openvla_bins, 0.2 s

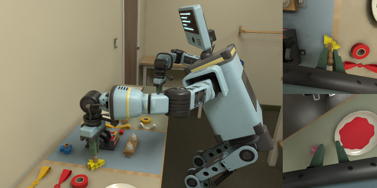R 118 6 1463, -2 94 34, -44 30 -85, 30. L -183 224 859, -2 94 33, -32 31 -90, 13. Base. Camera 575, 2 -94 -34

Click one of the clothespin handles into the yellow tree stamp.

128 128 128 128 128 128 69 128 133 130 128 128 128 0 128 128 128
